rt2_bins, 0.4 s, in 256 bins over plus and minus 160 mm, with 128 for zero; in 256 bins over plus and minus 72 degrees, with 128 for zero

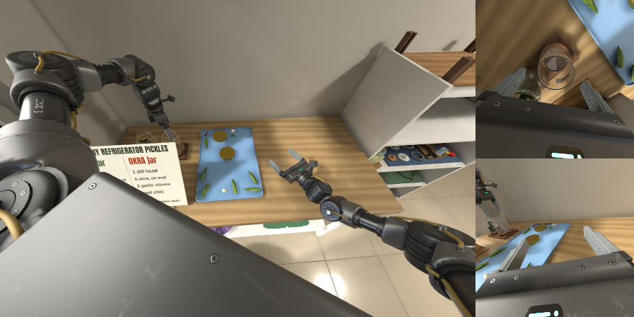R 600 40 138, 53 85 -5, 85 -53 0, 108. L 483 601 175, 0 0 -100, -47 -88 0, 109. Base. Head 26 53. Camera 116 32 720, 54 26 -80, 43 -90 0

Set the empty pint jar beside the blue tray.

0 128 128 128 128 128 128 4 127 128 97 127 127 128 3 128 128 128 128 128
